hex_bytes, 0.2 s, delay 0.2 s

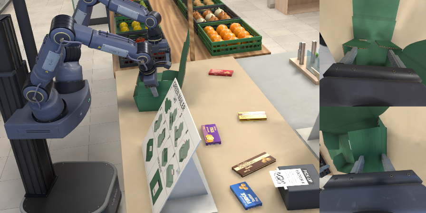R -83 758 1590, 15 90 40, -4 41 -91, 50. L -75 743 1826, 1 100 0, 100 -1 -5, 88. Base. Camera 859, -4 47 88, 100 9 0

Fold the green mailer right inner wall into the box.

8008008008008008008758027F986F8257F47F92C5800800800
